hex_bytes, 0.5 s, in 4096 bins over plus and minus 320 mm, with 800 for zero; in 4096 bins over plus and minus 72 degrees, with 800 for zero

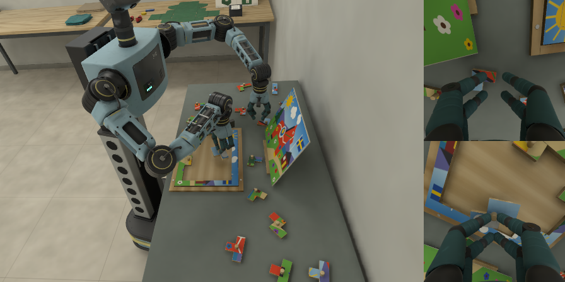R -15 783 830, 0 100 -1, -45 1 89, 6, tips 18 -12 130, 19 11 131, -19 5 128, -19 -7 129. L 158 798 1056, -1 100 -1, -98 -1 19, 24, tips 19 20 131, 19 -20 131, -19 -20 131, -19 19 131. Base. Camera 855, -5 67 74, 100 8 0

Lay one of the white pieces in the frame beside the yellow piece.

7368D288F8017FA91EFFF80080080080080080080080080080080080079C75684E7F87FF92EC8A800800800800800800800800800800800800800800800
